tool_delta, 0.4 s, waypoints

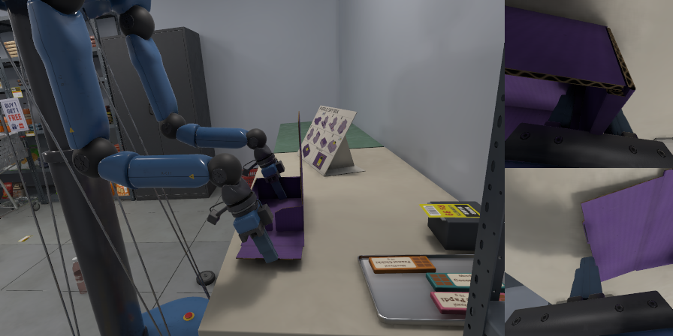R 6 382 580, 37 93 -7, 16 1 99, 0. L 74 400 998, 36 93 -2, 16 -4 99, 42. Base. Camera 1222, -3 28 96, 100 9 0

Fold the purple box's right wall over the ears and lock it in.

R482528466499500500500 L504502519500497500500 B500500500
